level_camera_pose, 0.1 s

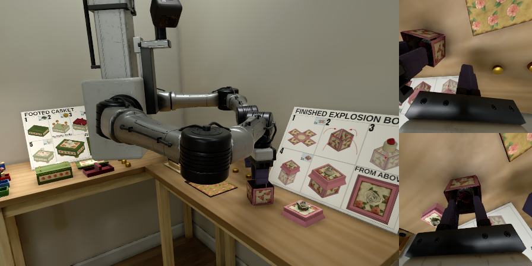R 173 330 796, 0 100 0, -9 0 100, 32. L 167 325 912, 3 97 -25, -9 25 96, 0. Base. Camera 1207, -1 22 98, 100 5 0
R543583449500600500491500600032 L542581478503597475491525596000 B500500500

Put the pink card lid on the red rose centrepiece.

R547580445500600500484500599072 L542581478503597476491525596000
